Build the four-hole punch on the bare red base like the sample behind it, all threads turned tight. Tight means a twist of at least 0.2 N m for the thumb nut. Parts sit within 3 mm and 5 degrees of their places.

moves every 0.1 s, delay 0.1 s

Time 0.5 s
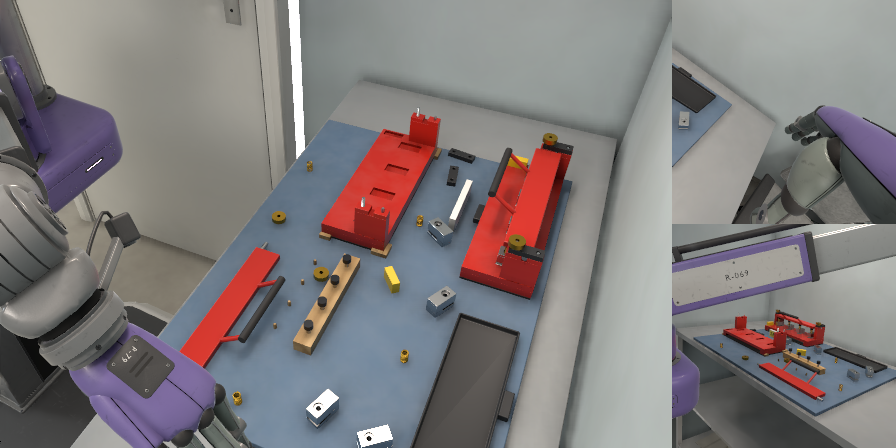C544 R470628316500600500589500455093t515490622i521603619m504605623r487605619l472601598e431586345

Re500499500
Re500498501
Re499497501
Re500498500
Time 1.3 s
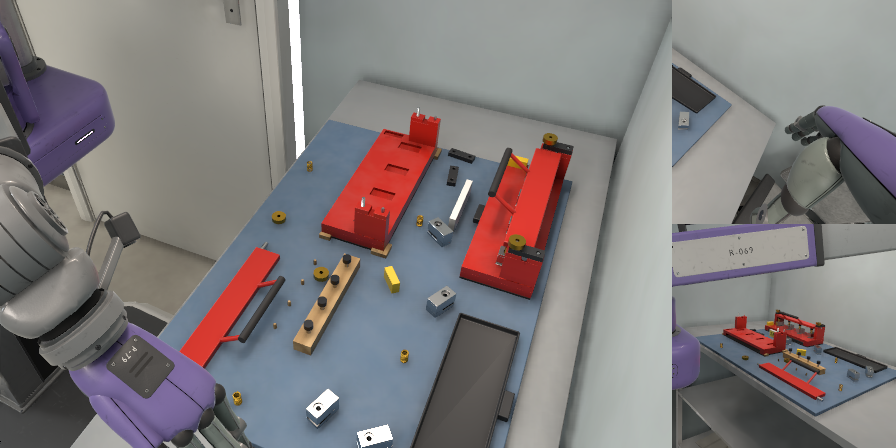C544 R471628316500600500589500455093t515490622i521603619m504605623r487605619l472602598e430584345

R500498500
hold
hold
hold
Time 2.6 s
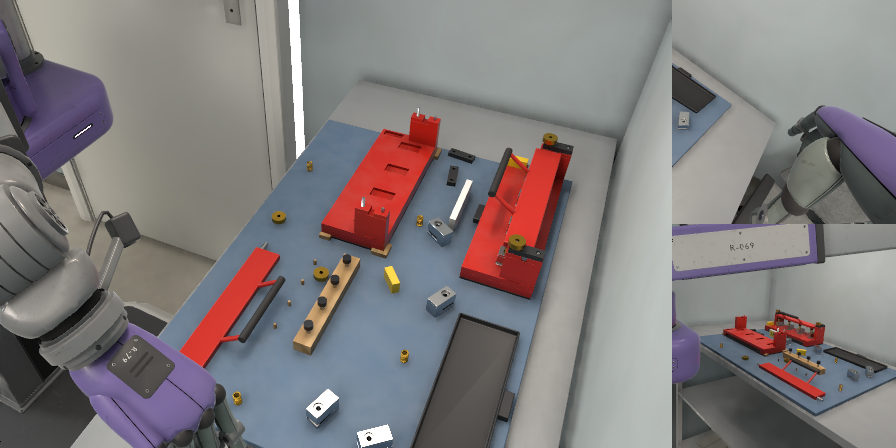C544 R471628316500600500589500455065t515490622i516603619m506537589r491533582l480535579e430584346

R501501501t500503500i500498501r501499497l502498494
R505506505499497501500t500506500i500495502
R512515510497494501500t500509500i500492502r500500499
R521527517494491502500t500510500i500491502
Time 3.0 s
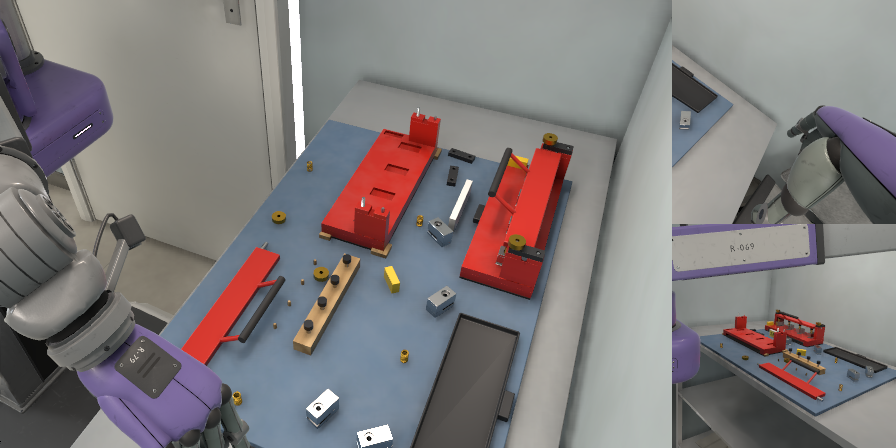C544 R472630317499600499590500457058t515494622i515600620m506537587r492531578l481532571e431584346

R528537522493488503500t500511500i500491502
R532542526492486503500t500511500
R533542526492485502500t500510500i500495501
R533543526491485501500t500501500i500494501
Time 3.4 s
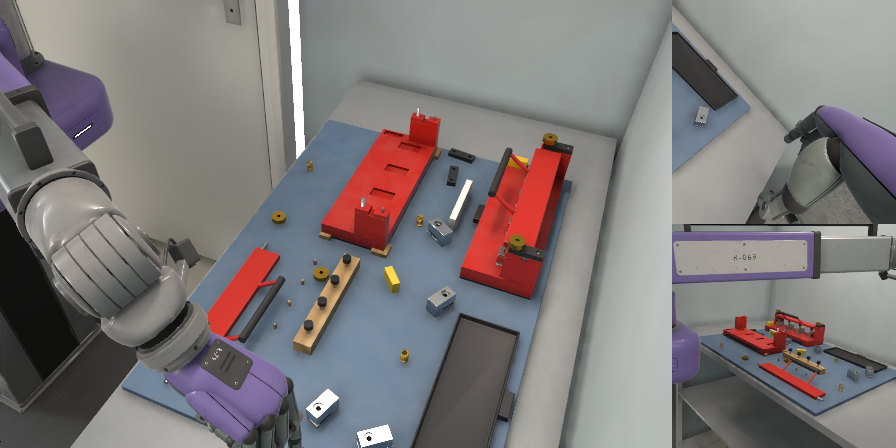C544 R484646326496599488596500473040t515508622i516590622m506537587r492531578l481532571e440596353

R533543526491485501500t500499500i500494501
R533544526491485501500t500499500
R533543526492485500500t500501500
R532544526492485500500t500503500
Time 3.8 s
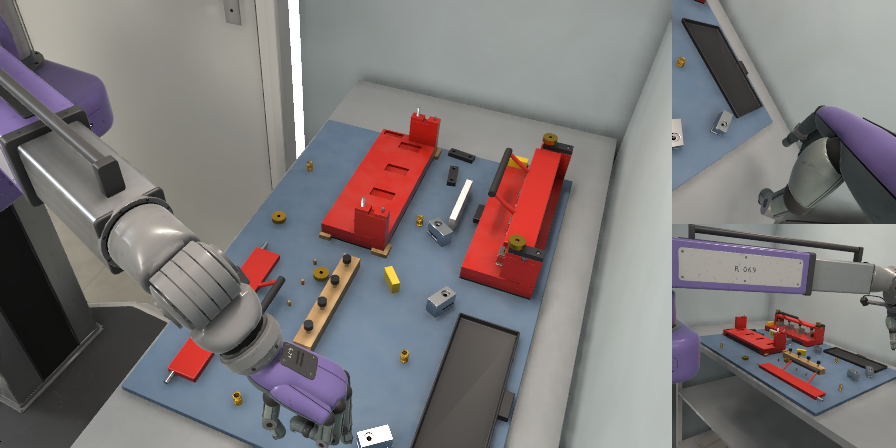C544 R496662334498597477600500491036t515508622i516584623m506537587r492531578l481532571e451612362

R531543526492485499500t500500499
R531543526491485499500t500512499i500487500m500499497r500499498l501500498
R531543525491486498500t500501500i499500500m500500499r499500500l501500500
R528540522493487498500t500503500i500497500r500500499l501500500
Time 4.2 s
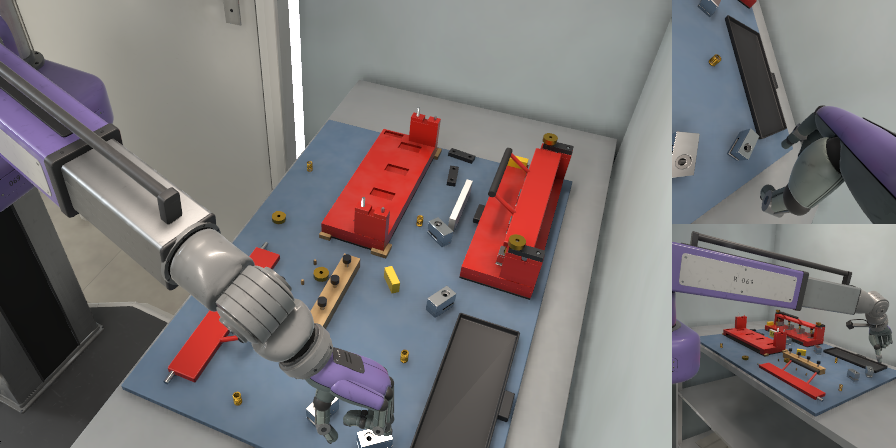C544 R511682346505593464599501515026t515515622i516577623m507536586r492531577l481532570e461629371

R523535518494489498500t500498501i500503500m500500501r500500501
R514524512496493499500t500499500i500502500
R506514507498497499500t500498500i500504500
R503511502t505501500
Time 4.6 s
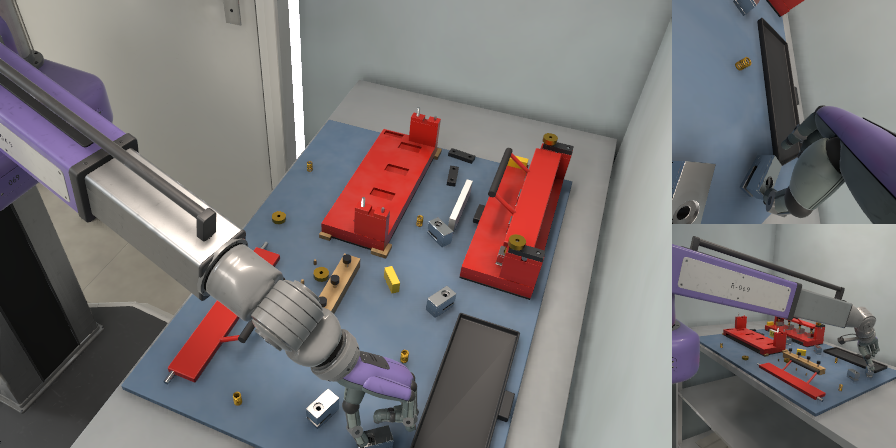C544 R519693352511590457596501528032t509510622i515580623m507536586r491531578l481532571e468641376

Rt509502500
R503508497502499498500t512503500
R502508497t513504500
Rt515506499
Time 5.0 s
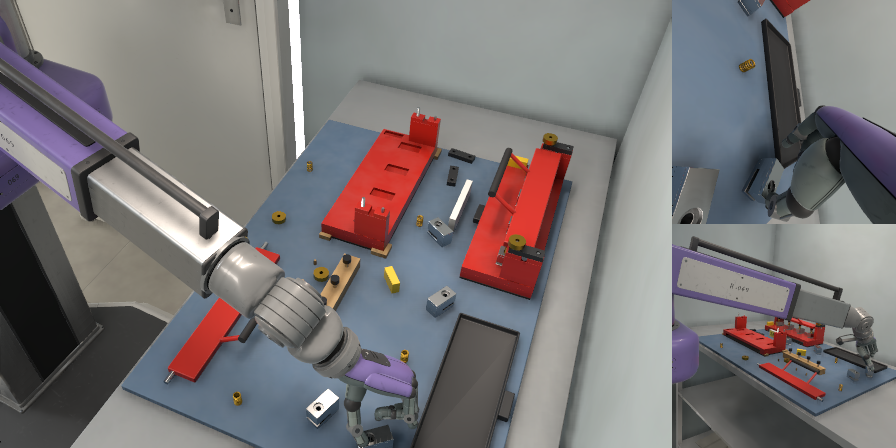C544 R519693353511589456596502528036t507508622i515582623m507536587r491531579l482532571e468642378

Rt516507499
Rt517507499
R503508498502498498500t518507499
Rt519508499
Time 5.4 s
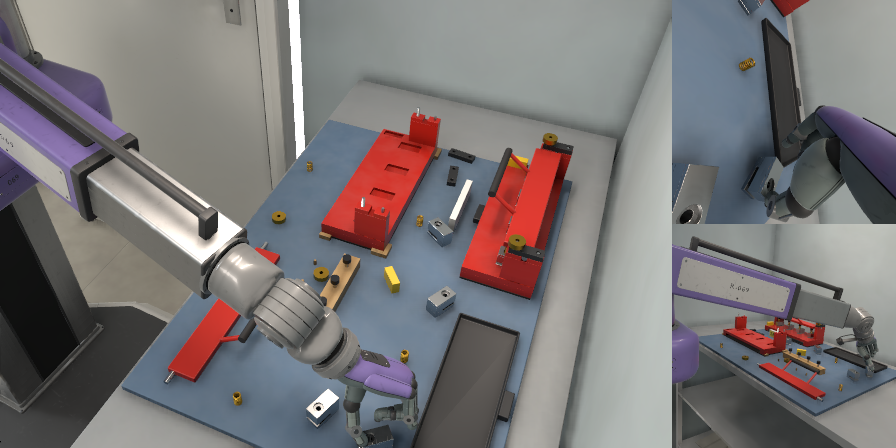C544 R519693353511589456596502528035t509509622i515582623m507536587r491531579l482532571e468642378

R502509499503499498500t519509499
Rt519510498
Rt520510498
Rt521510498
Rt521511498
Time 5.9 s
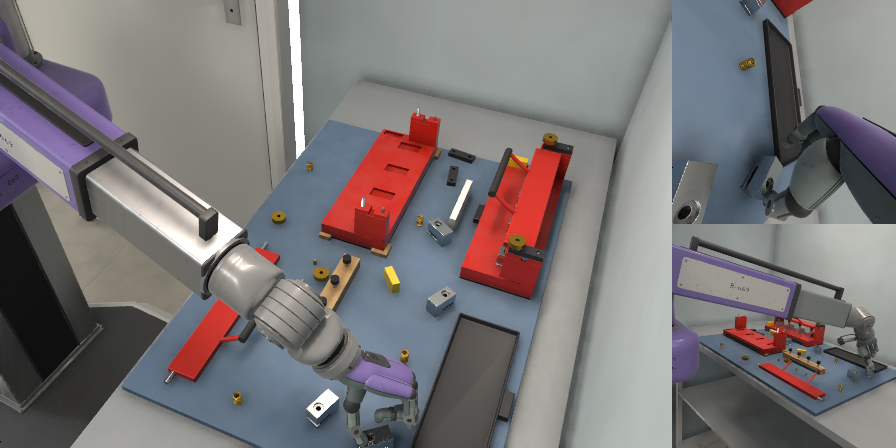C544 R519693352511589456596503529034t510509622i515582623m507536587r491531579l482532571e469642377

R502509498t522511497
R501509497503501497500t522512497
R500510497t522512497
R500510497t521511497
Rt521509498
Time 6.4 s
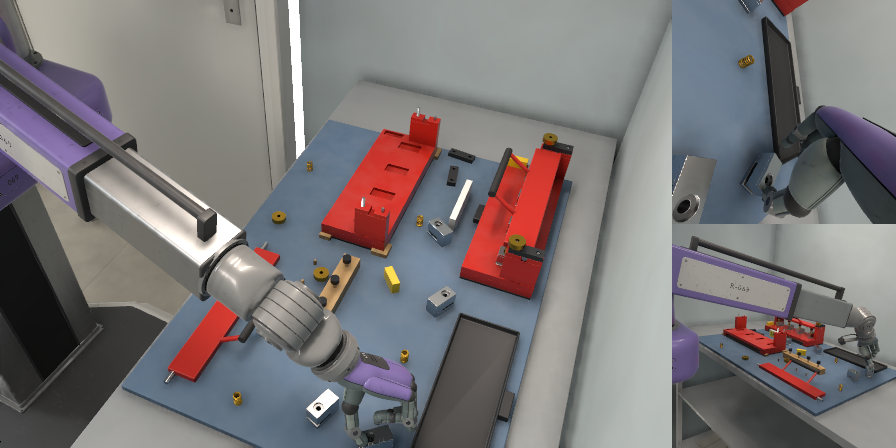C544 R519693351511589456596503529032t513512621i515582623m507536587r491531579l482532571e468641376

Rt521508498
hold
hold
R502506500t521506498
R502500501502501497500
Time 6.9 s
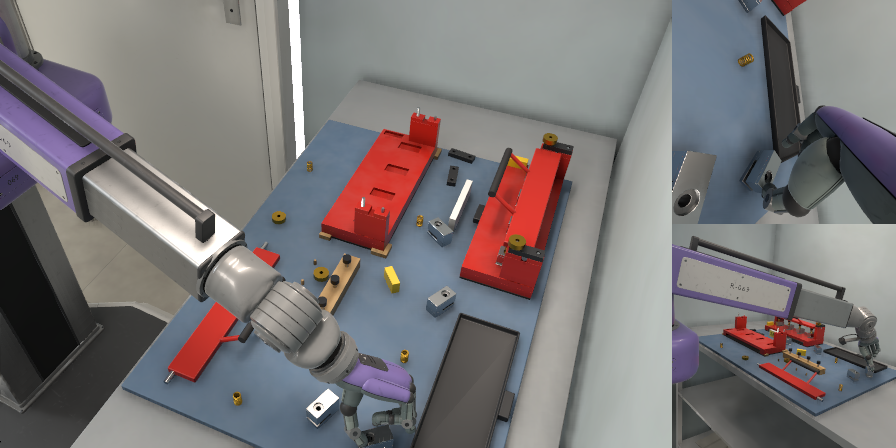C544 R518693351511589456596503529030t515514621i515582623m507536587r491531579l482532571e468641376

R498492501
R492486503t517505498
R488487502t509504499
R487489501501501499500t497500501
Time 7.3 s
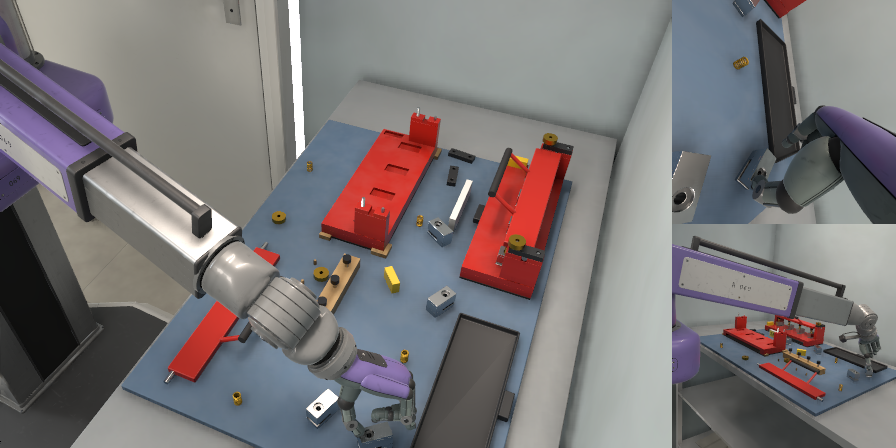C544 R518690351511590457596501528027t532517620i515582623m507536587r491531579l482532571e466638376

R491494500t485495502
Rt483495502
Rt487496501
hold
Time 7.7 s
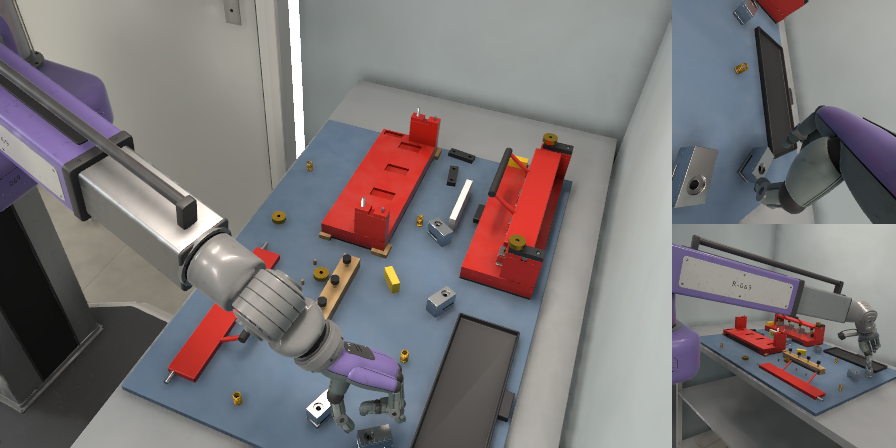C544 R514687352512590458596500528030t521514622i515582623m507536587r491531579l482532571e463636377

hold
hold
hold
R498498500
hold
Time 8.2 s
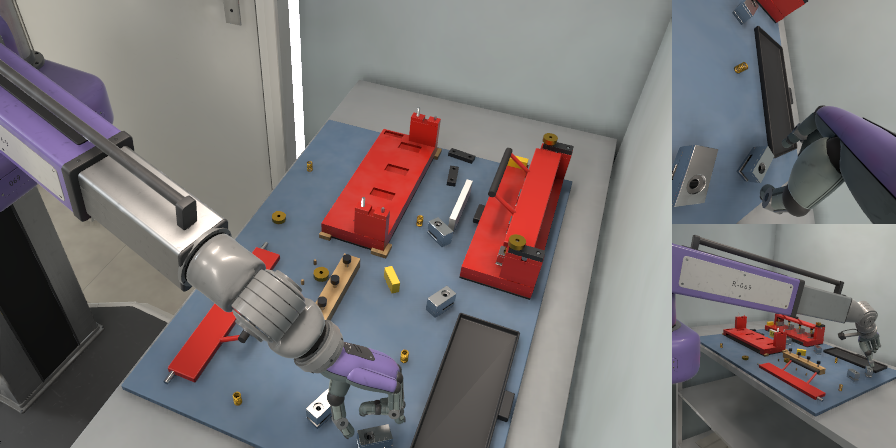C544 R514687351512590458596500527031t516513622i515582623m507536587r491531579l482532571e463636377

hold
hold
R500503500500502500500
R500508500500503499500
R500514501500504499500
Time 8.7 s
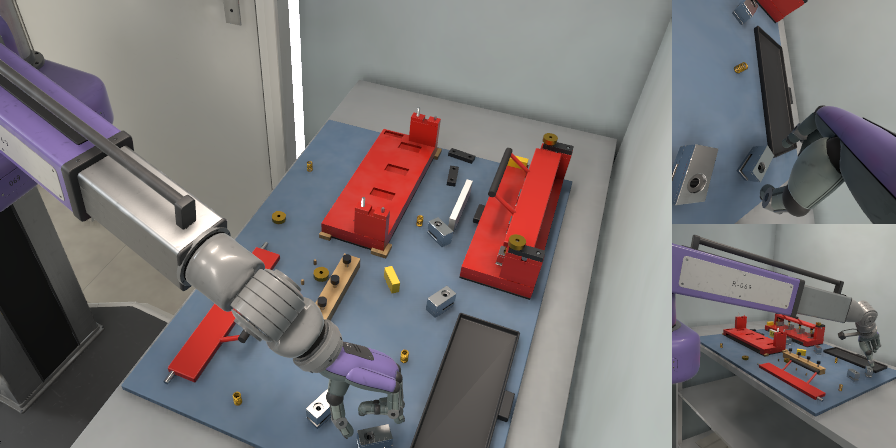C544 R514687351511590458596500527031t516513622i515582623m507536587r491531579l482532571e463636377

R499516501500503500500
R499515501500502500500
R499510500500501500500
hold
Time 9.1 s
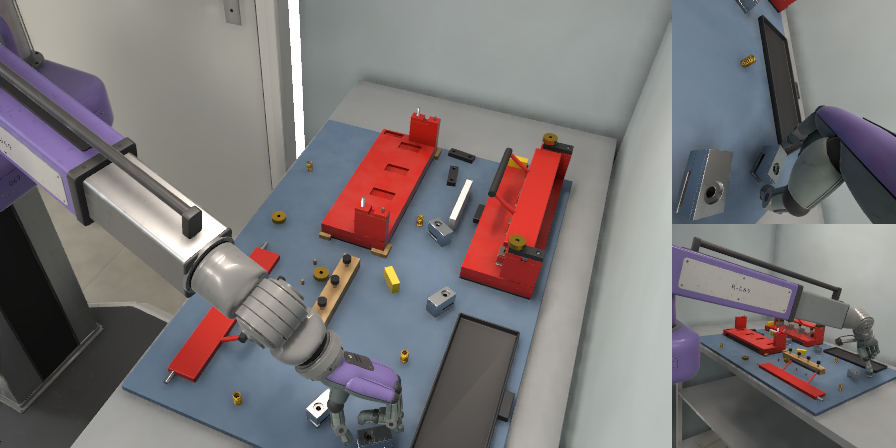C544 R514694352510590457597500522031t516513622i515582623m507536587r491531579l482532571e463642378

hold
hold
R499500500500499500500t499504500i499499500
Rt499506500i499498500
Ri500498500
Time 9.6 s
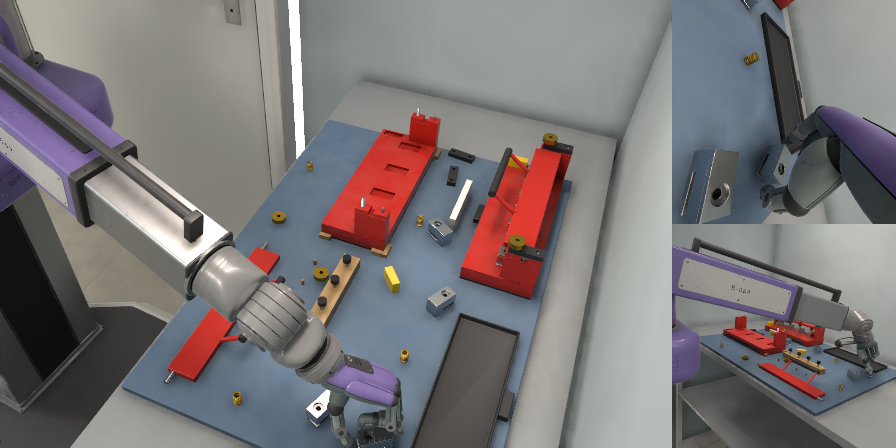C544 R514695352510590457597500522031t515513622i515582623m507536587r491531579l482532571e463643378

Rt500502500
Ri500499500
Ri500497500
Rt500501500
R500499500500501500500t500502500
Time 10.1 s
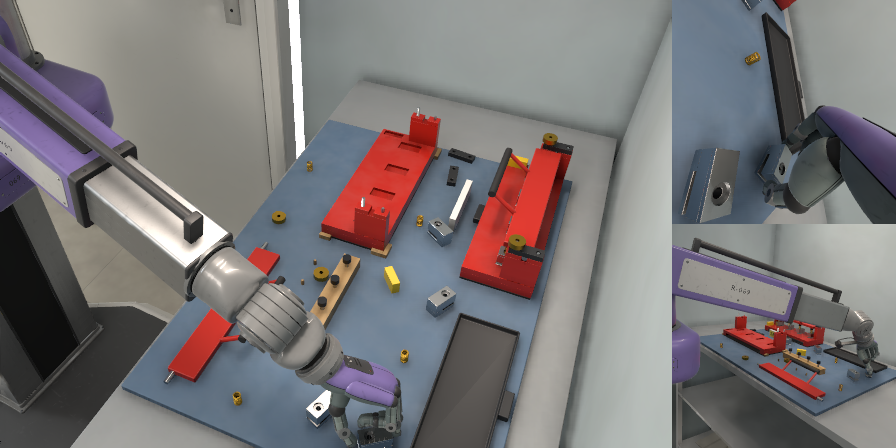C544 R514695352510590457597500523024t515518622i515579623m507536586r491531579l482532571e463643378

Ri500498500
Rt500502500
Rt500504500i500498500
hold
Rt500503499i500493500r500500499
Rt501511497i501484498m500499497r500499497l501500498
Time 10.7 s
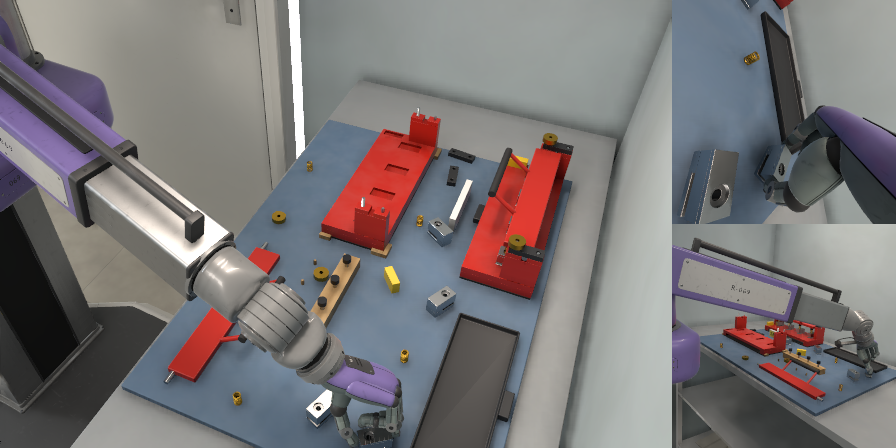C544 R514695352510590457598500522021t515520623i515577623m507536586r491531579l482532571e463643378

R499499500500499500500t502519494i503476496m500498496r500499496l502499496
Rt502523493i503475495m500498496r500499496
R498499500500500500500t503525492i503476495m500498496r500499496l502499496
Rm500498496r500499496l502499496
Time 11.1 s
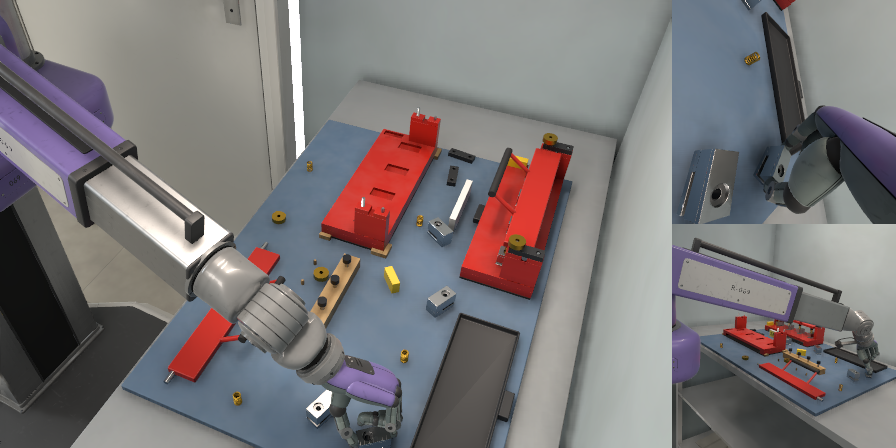C544 R514695352510590457597500523018t515520622i516573623m507534583r492530575l483531567e463643378

Rt502525493m500499496r500499496l501499496
Rt502524493m500499496r500499496l501499496
Rm500499496r500499496l501500497
Rm500499496r500499496l501500497
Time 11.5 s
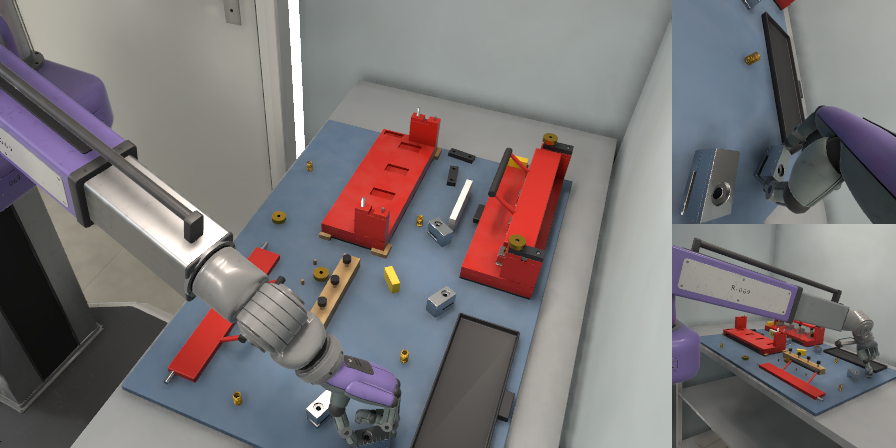C544 R514695352510590457597500522017t515520622i516573623m507533578r492529571l484530561e463643378

R500498501m500499496r500499496
R500494502m500500496r500499496l500501498
R499489506500501500500
R499480517500503500500
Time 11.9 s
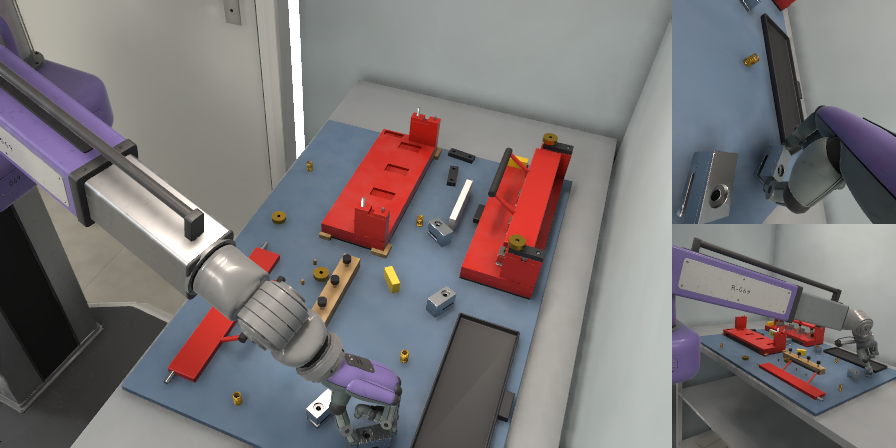C544 R514694352510590457597500522017t515520622i516573623m507532573r492528567l484530558e463642378

R500471529500506499500m500500498r500501498l500500499
R500466541500507499500
R500465547500508500500
R501465550500509500500r500501498
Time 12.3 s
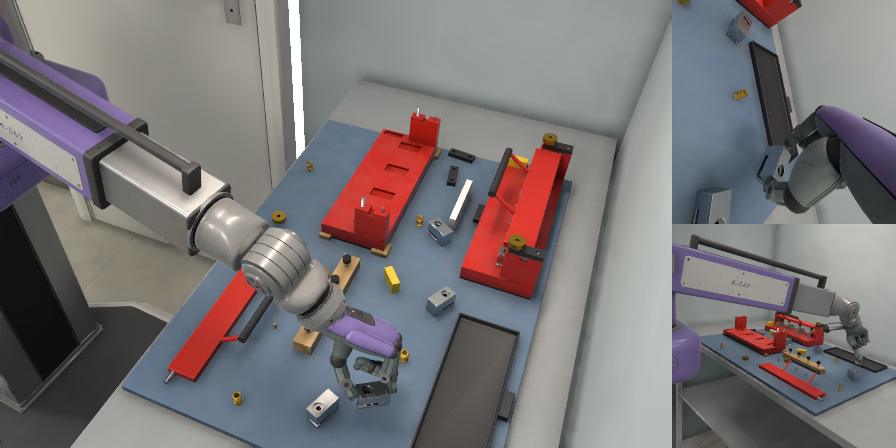C544 R514683365507590457599500514017t515520622i516573623m507532571r492528565l483531557e463634390

R501465549500509500500
R500465550500509500500
R500465550500509500500
R501467550500509500500
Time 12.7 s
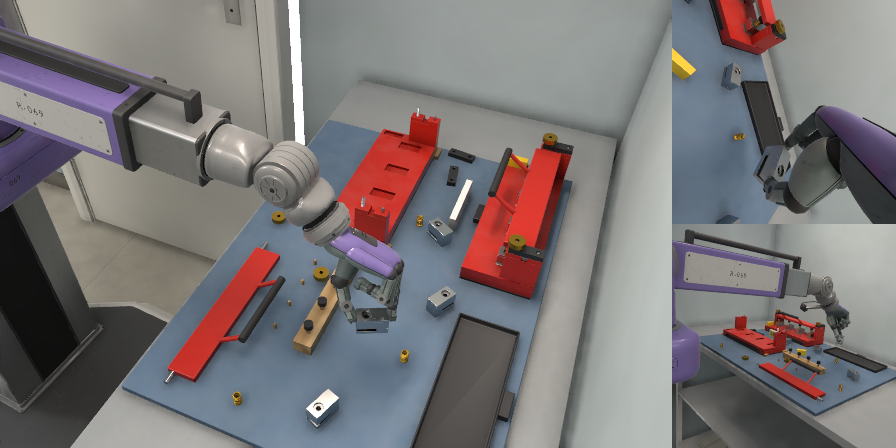C544 R514669386501590456600500501017t515520622i516573623m507532570r492529564l483531556e463622411

R501471551500509500500
R501479554500509500500
R501488557501510500500
R501495559501510500500
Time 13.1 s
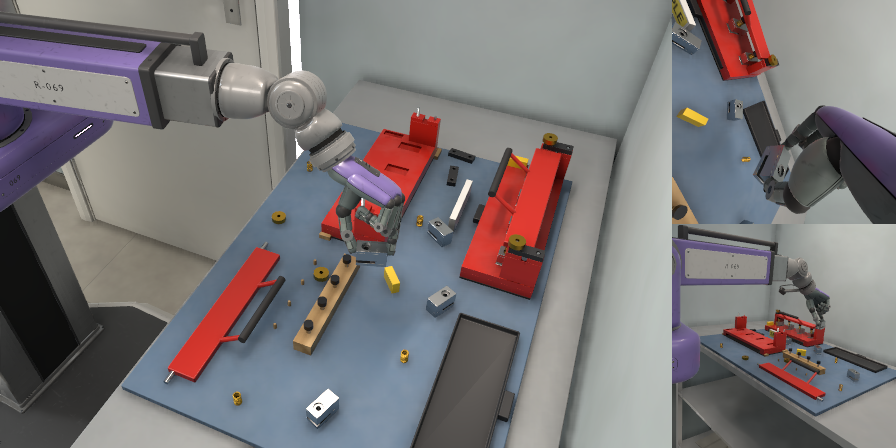C544 R515659407495590456599500488017t515520622i516573623m507532570r492529564l483531556e464613431

R501497559500511500500
R500498559500511500500
R500499560501511500500
R501500559501510500500
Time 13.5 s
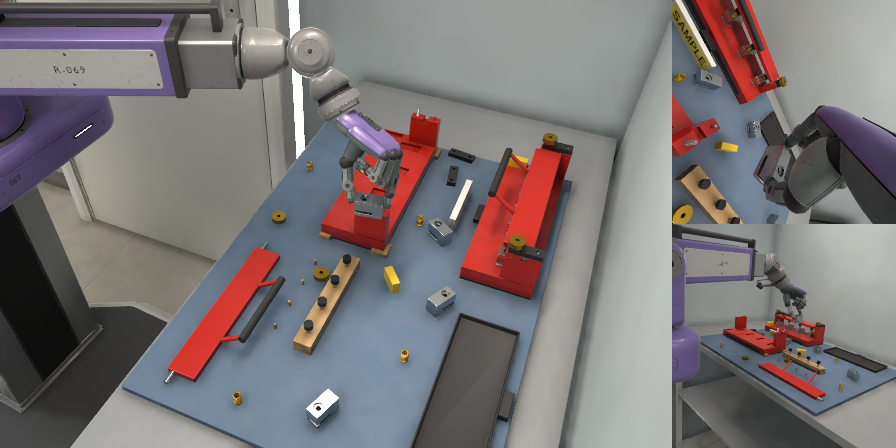C544 R515658432488590457596500473017t515520622i516573623m507532570r492529564l483531556e467612454

R501503555500510500500
R501512544500508500500
R500522530501505500500
R499534514501502500500
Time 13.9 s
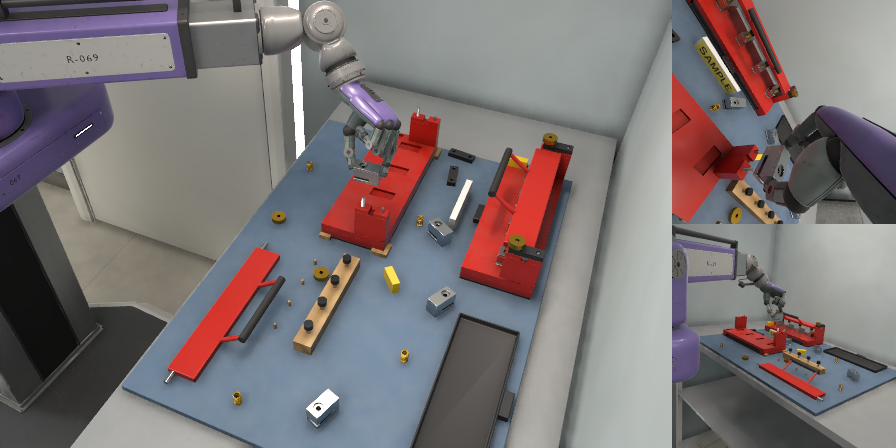C544 R515662452483590459592499461017t515520622i516573623m507532570r492529564l483531556e471614475

R499541505
R499542500t503525493r499500498
R499539499
R499528499
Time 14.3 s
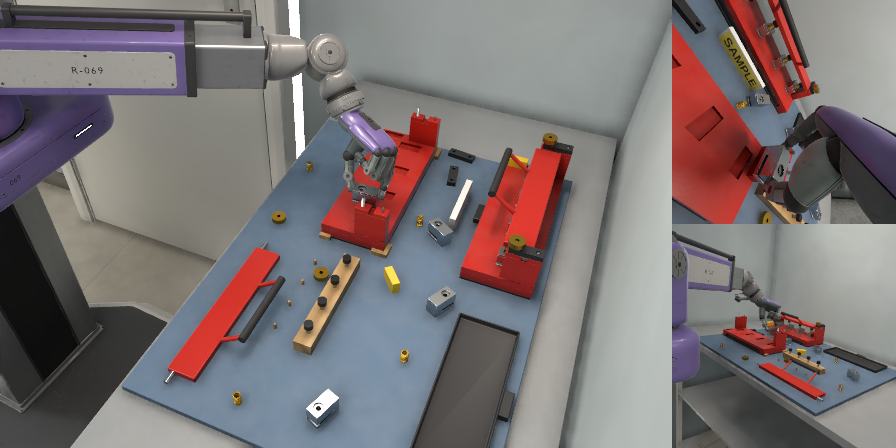C544 R515678455483590459592499460017t516520622i516573623m507532570r492529564l483531556e472627478

R499516500
R499506500
hold
hold
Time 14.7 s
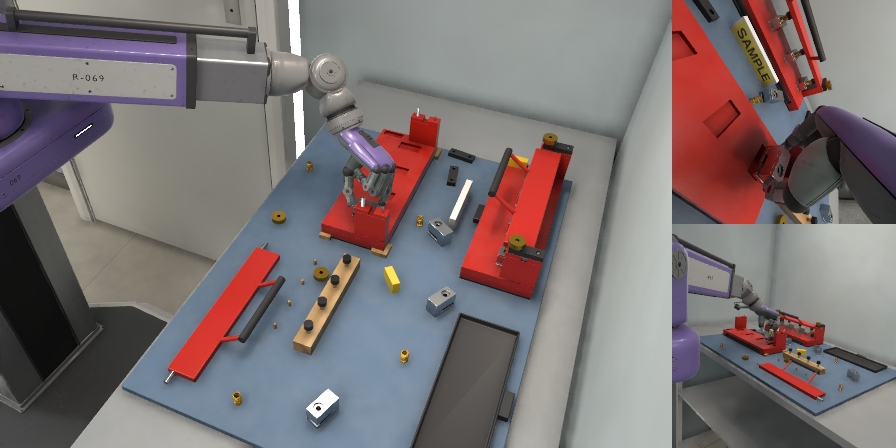C544 R515685455483590459592500460017t516520622i516573623m507532570r492529564l483531556e472634478

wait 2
R500500500496501500500
R501501502493501500500
R502501503491501500500
R502501502491501500500
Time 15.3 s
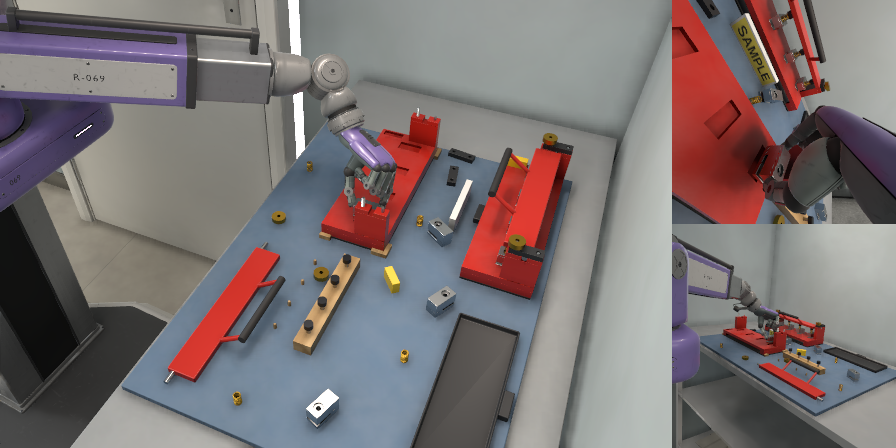C544 R515686455483587454591497460017t516520622i516573623m507532570r492529564l483531556e473636480

R501502502494501500500
R500502501
R499501499
R499501499
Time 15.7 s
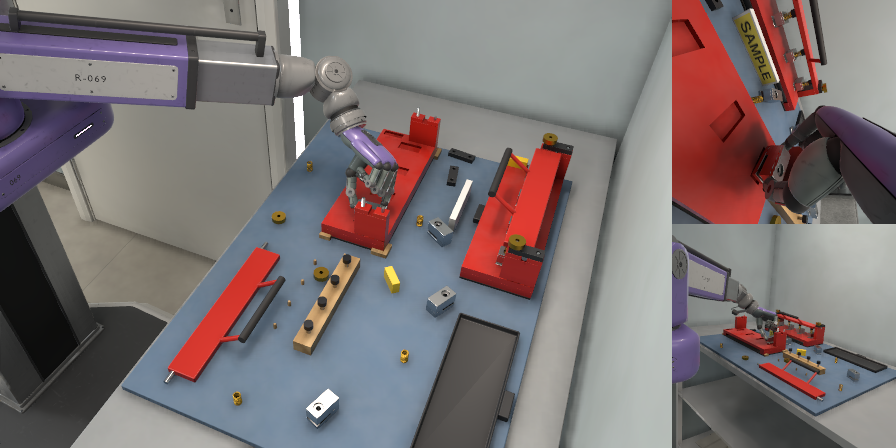C544 R516686456482584448591494459017t516520622i516573623m507532570r492529564l483531556e474639484

R498501501
R498500503
R498500502502500500500
R499500500504500500500
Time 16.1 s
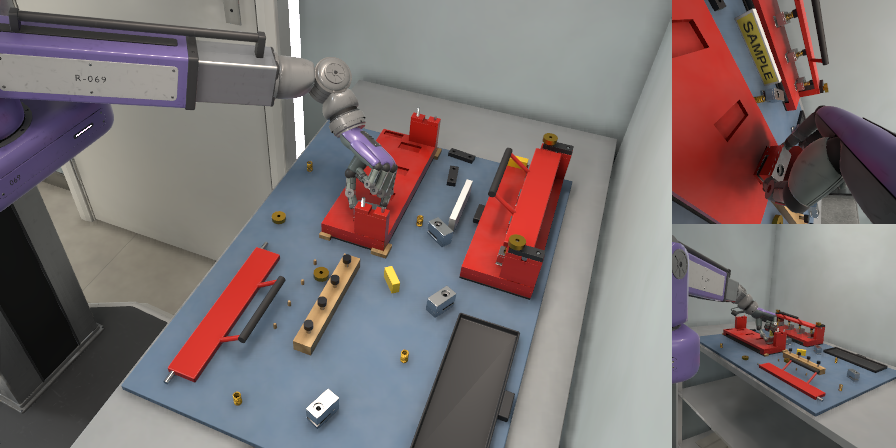C544 R516687456482584448591494459017t516521622i516573623m507532570r492529564l483531556e474639485

R499501498505500501500
R499501497505500501500
R499501496507500500500
R499500496508500500500
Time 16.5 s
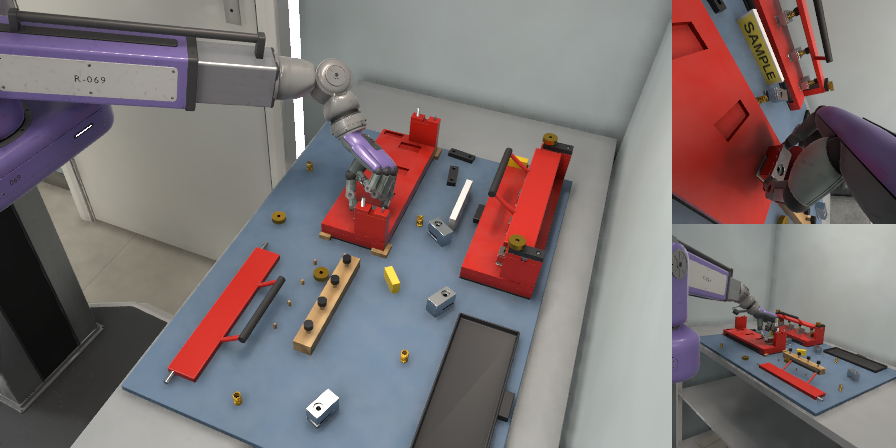C544 R516688456481587454591498459017t516521622i516574623m507532570r492529564l483531556e474638482

R499499497
R499499498502500500500
hold
Rt501523493i502475495r500500499
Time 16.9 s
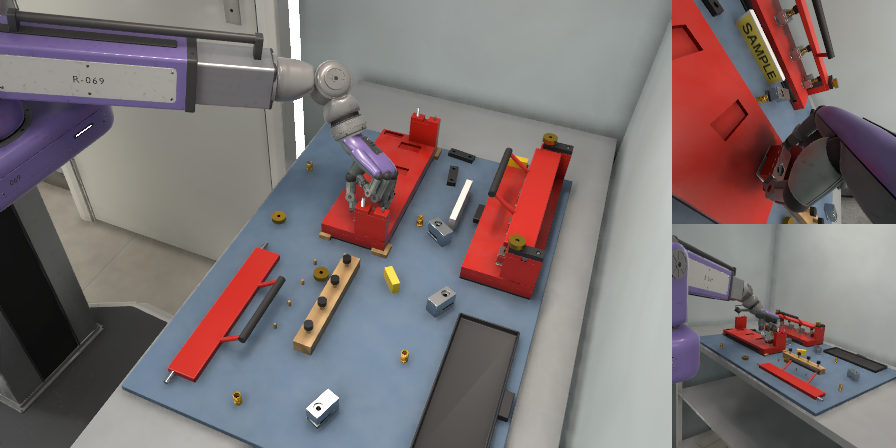C544 R516689455481590460591501459017t516521622i516574623m507532570r492529564l483531556e474637479

hold
Rt500512497i501487498
Rt501500500i501500500r499500500
Ri501500500r499500500
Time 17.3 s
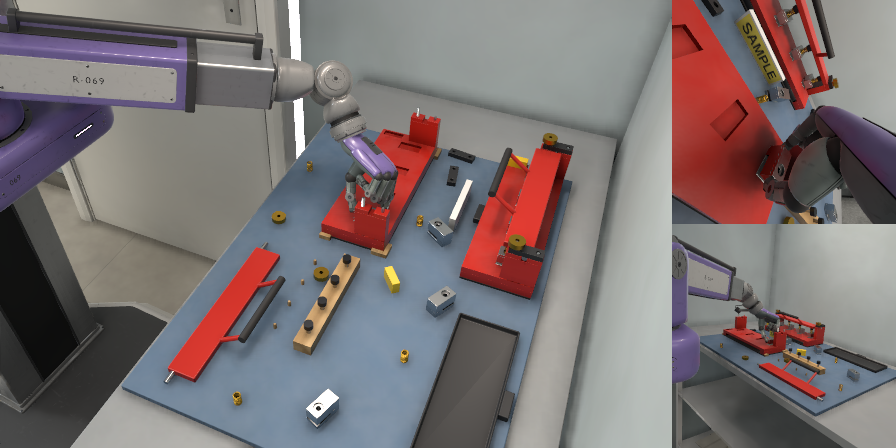C544 R516689455481590460591501459017t516521622i515574623m507532570r492529564l483531556e474637479

Rt500499500i500501500r500500499
R500496500r500500499
R499490500t500499500i500501500
R499486500t500496500i501504500m500500501r500500501l500500501
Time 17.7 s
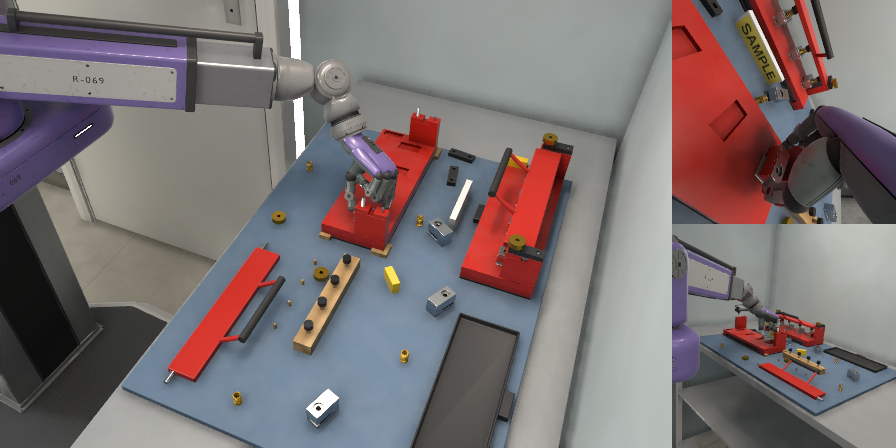C544 R516688455481590460591501459020t516518622i515576623m507532570r492529564l483530556e474637479

R499485499t499492500i500507500m500501508r500501506l500500505
R499488499m500502511l500499507
R499493499t499496500m500503512l500501507
Rm499503508r499501507l500501505
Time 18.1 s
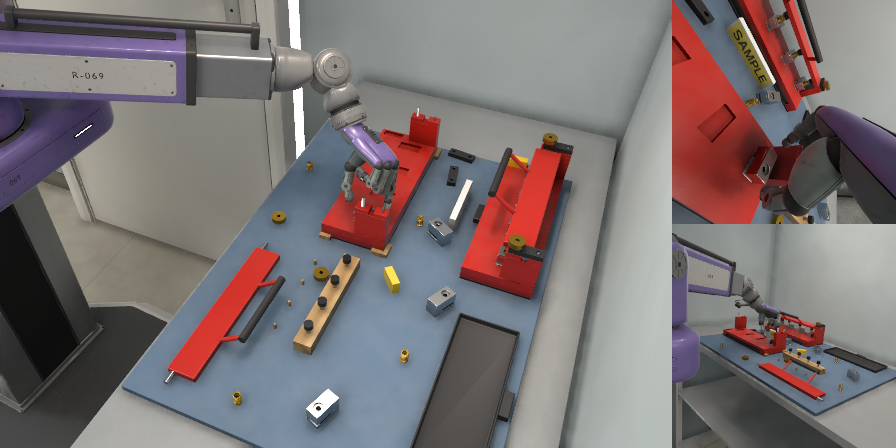C544 R516683455481590460591501459031t515511622i516583623m507533579r492529570l482530561e474632479

Rm499502505r499502507
Rm500501503l500501502
Rt500501500m500501502r500501503l500502506
R499495500t500505499i500498500r500500501l500501505
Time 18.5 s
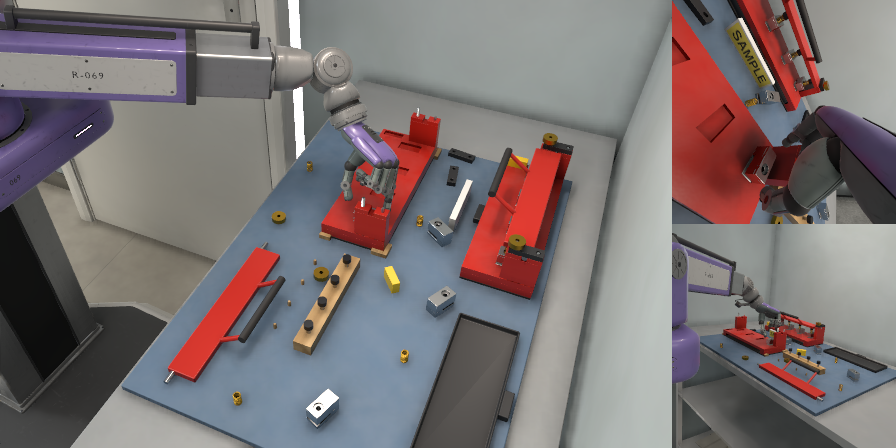C544 R516683455481590460591501459033t515511622i516584623m506536586r491531577l482531566e474632479

R499488500t500511498i500492500m500499498r500499498l500500502
R499477499t500501500i499500500m500500501r501500500l500500502
R499468497t500496501m500500501r500500501
R497467490501497500500t500494501m500501501r500500501
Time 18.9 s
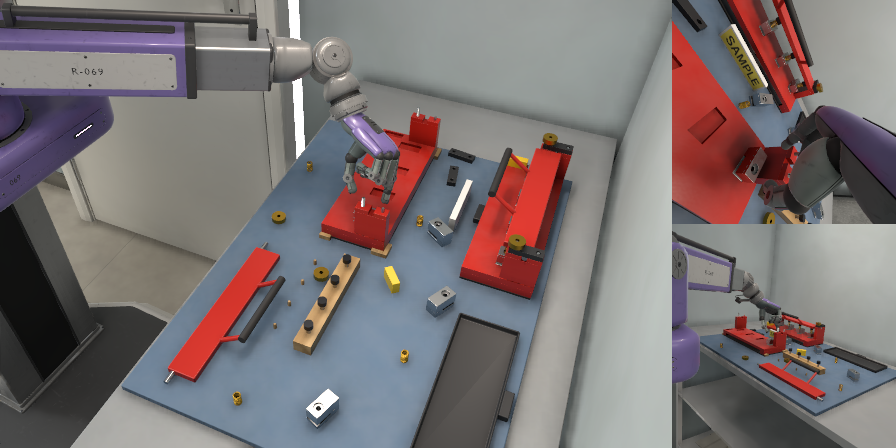C544 R516678455481590460591501459024t515518621i515579623m506535586r491531577l482532569e474628479

R494471481502493499500t500497500
R490482465503487498500
R487491452504482498500
R485496444505479499500
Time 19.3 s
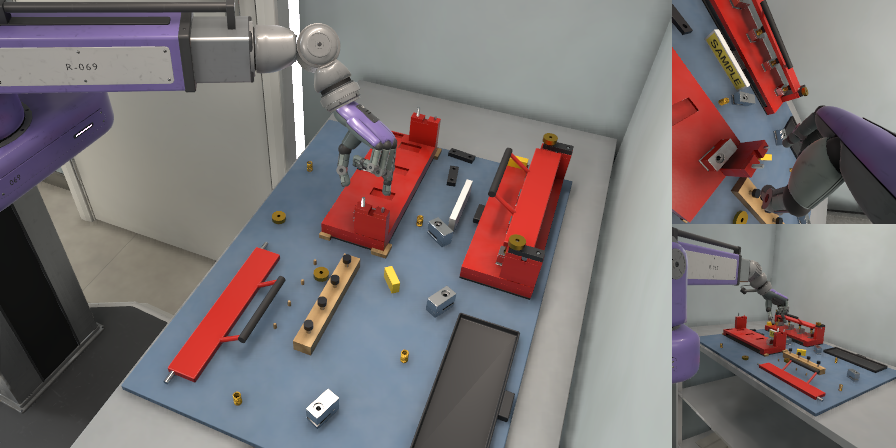C544 R514667445487591461596501471032t515512622i515583623m506536587r491531579l482532571e469619470

R485498442505479499500
R484499441505478499500
R485499442505478499500
R485499442505478499500
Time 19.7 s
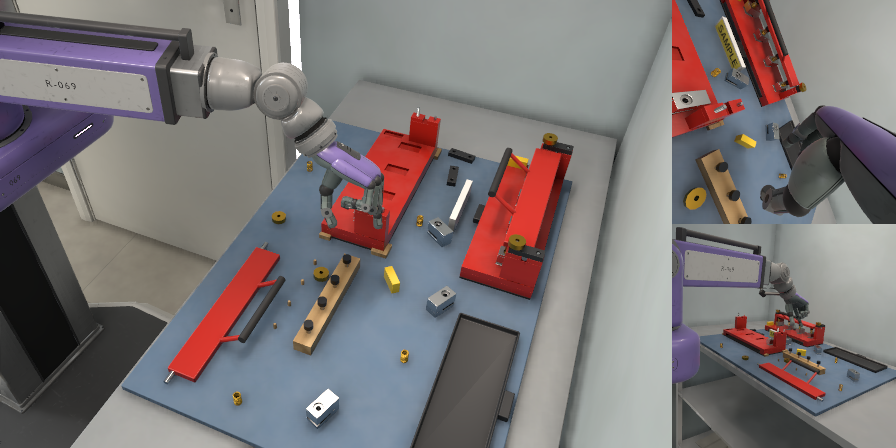C544 R508667422500594466600501502032t515512622i515583623m506536587r491531579l482532571e457617443

R485500442506478500500
R485503443505479501500
R486508444505479501500
R487516446505479502500
